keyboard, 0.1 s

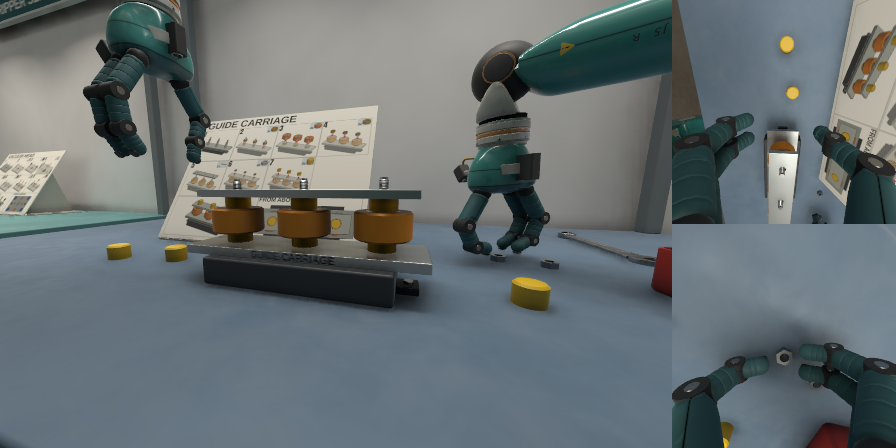R 231 90 334, 7 100 2, 96 -8 26, 28, tips 0 -23 129, 12 23 131, -12 22 130. L -216 -53 315, 0 100 1, 29 -1 96, 65, tips 0 42 146, 12 -41 147, -12 -41 147. Base. Camera 101, 0 14 99, 100 0 0

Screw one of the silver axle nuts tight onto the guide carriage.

R> f2 w1 x5 thumb 0 1 -1 index 0 0 -1 middle 0 -1 -2
